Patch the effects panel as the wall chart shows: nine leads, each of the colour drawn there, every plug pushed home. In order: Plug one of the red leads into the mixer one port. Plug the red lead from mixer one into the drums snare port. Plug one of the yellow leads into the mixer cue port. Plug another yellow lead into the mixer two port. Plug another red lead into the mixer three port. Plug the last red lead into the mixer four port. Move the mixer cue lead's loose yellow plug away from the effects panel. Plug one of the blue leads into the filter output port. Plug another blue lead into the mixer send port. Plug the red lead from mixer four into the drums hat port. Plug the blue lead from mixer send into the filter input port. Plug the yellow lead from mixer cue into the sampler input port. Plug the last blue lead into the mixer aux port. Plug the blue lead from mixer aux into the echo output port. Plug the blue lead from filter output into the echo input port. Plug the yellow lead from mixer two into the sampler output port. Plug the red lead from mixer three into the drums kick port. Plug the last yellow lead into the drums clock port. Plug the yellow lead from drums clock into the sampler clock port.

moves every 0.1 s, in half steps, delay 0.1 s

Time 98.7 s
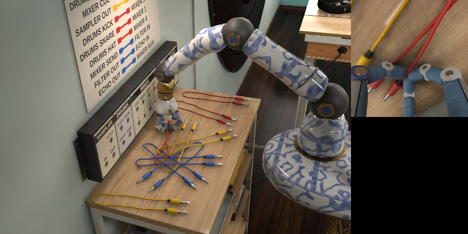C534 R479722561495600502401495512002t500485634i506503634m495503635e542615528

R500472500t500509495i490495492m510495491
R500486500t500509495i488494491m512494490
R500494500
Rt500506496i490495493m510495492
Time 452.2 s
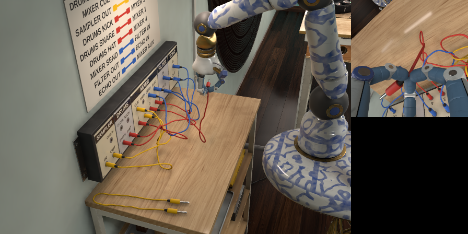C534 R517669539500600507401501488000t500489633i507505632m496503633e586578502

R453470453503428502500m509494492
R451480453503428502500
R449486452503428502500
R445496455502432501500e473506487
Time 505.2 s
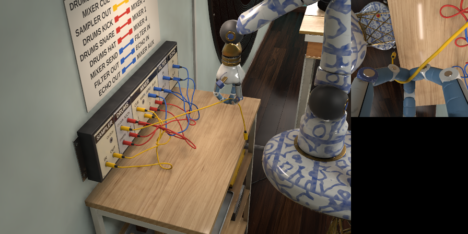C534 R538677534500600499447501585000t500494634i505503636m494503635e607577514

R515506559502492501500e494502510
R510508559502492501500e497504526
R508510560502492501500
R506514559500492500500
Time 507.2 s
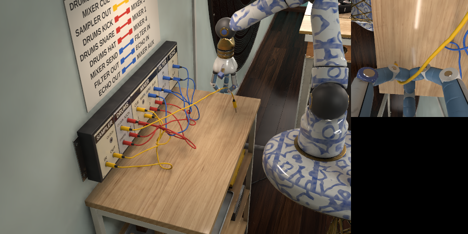C534 R538690572500600500431500572000t500494634i505503636m494503635e605590546

hold
hold
hold
hold
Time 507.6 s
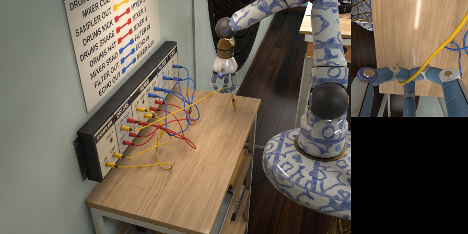C534 R538690572500600500431500572000t500494634i505503636m494503635e605590546

hold
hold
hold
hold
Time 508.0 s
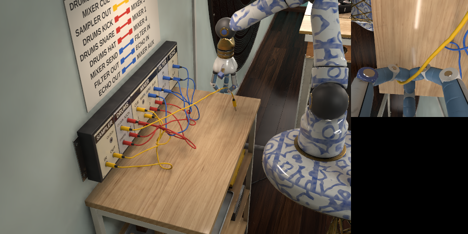C534 R538690572500600500431500572000t500494634i505503636m494503635e605590546

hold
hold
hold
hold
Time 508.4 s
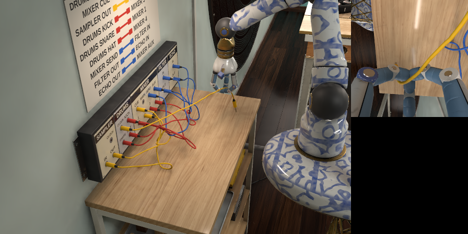C534 R538690572500600500431500572000t500494634i505503636m494503635e605590546

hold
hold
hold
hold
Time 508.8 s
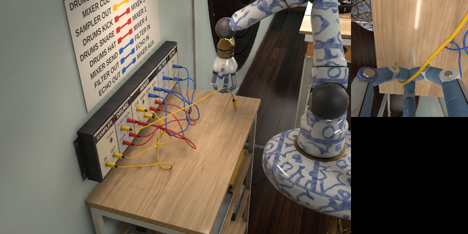C534 R538690572500600500431500572000t500494634i505503636m494503635e605590546

R501502503
R501504507
R501508514500498500500
R501512519
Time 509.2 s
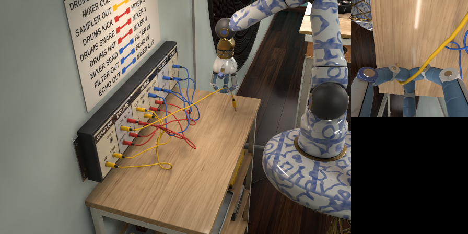C534 R538690573500600500431500572000t500493634i505503636m494503635e605590547

R501516523500496500500
R500520525
R500522525502496501500
R501524523502496501500
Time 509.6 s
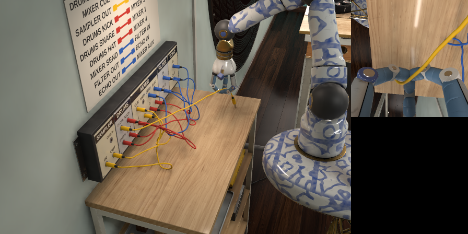C534 R538694577500600500429501570000t500493634i505503636m494503635e605593551

R501526519500496500500
R499530513500496500500
R497530510499496502500
R497530505
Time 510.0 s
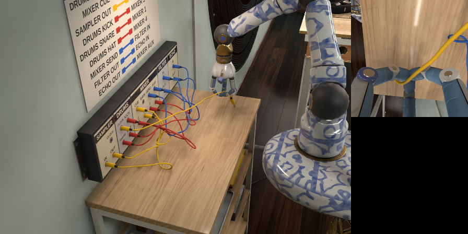C534 R537700581500600500427501568000t500493634i505503636m494503635e604597555

R497532501502498501500
R496532495
R493532492
R491532488
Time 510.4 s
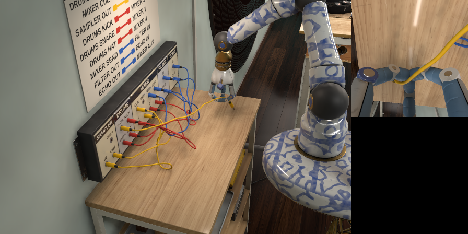C534 R537707581500600500426500567000t500494634i505503636m494503635e602600559

R487532486
R488530484
R489530482
R489530482
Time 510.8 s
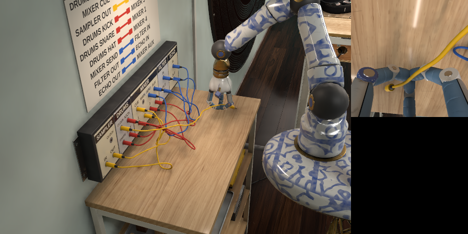C534 R534713578500600500426500567000t500493634i505503636m494503635e598603561

R488528484
R490524485
R492522486
R494518487
